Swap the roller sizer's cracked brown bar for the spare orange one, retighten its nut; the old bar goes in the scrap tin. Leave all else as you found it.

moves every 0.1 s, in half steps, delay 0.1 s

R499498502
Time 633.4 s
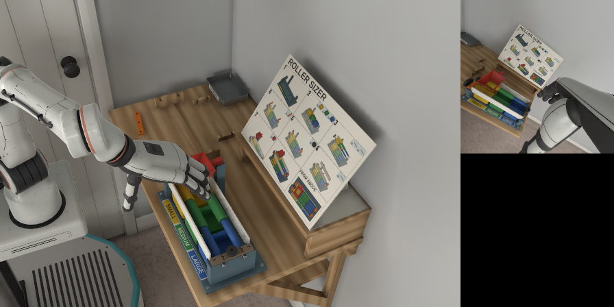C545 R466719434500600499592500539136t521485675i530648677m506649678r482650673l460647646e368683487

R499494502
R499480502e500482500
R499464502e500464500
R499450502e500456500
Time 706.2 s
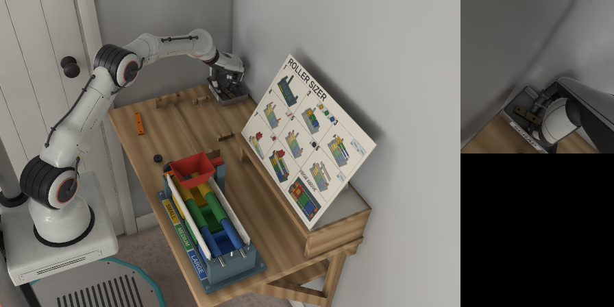C545 R501804643500600501582500557026t521542676i533589678m509589678r486561580l469559573e426705536

R499490497r500499506l501498507
R499476497r500501504
R493460495r500500503l500501504
R483450489r500498504l500500502
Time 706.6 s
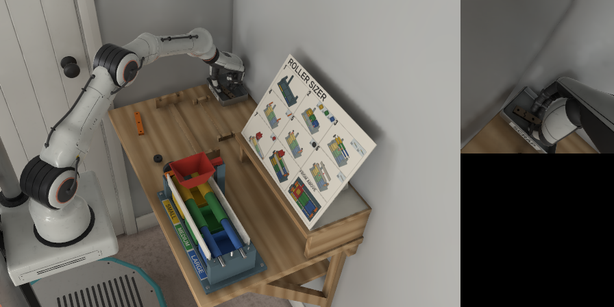C545 R501802643500600501582500557027t521542676i533591678m509591678r486559588l470556580e425705535

R473458482r500498504l500500503
R466476477
R466492477
R475496483l501499501
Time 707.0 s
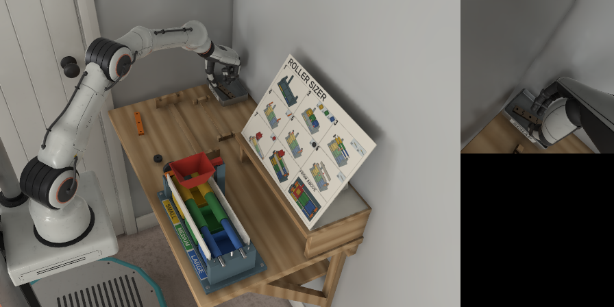C545 R496794640500600501582499557027t521542676i533591678m509591678r486557593l469556584e422697531

R485496489
hold
R497498497
hold
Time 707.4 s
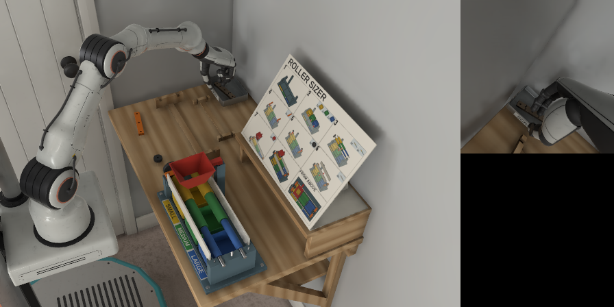C545 R492794638500600501582500557028t521542676i533591678m509591678r486557594l470555585e420694530

hold
Rt500499501i500502501m500500499
Rt500488503i499515503m499492495
Rt500468503i496535503m498474469
Rt501454500i495545499m499471445
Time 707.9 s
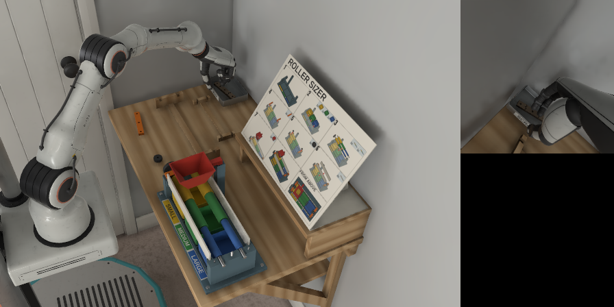C545 R492794638500600501582500557037t520534678i533601681m508585674r486557594l470555585e420694530

Rt501457496i491539495m501483442
Ri492522495m501498463
Rt500489497
Rt500496499m501501495
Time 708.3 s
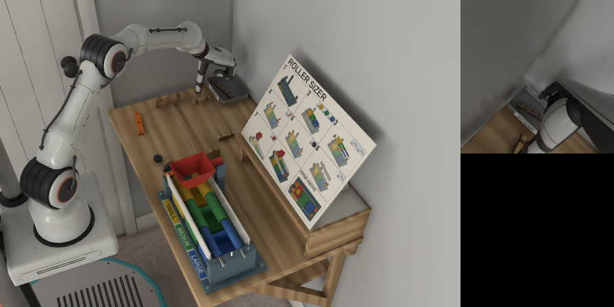C545 R492794638500600501582500557096t521487676i523647677m508561609r486557594l470555585e420694530

hold
R499490497500496500500m500500499
R497472497500492500500
R490454492500488500500
R480438485502482501500
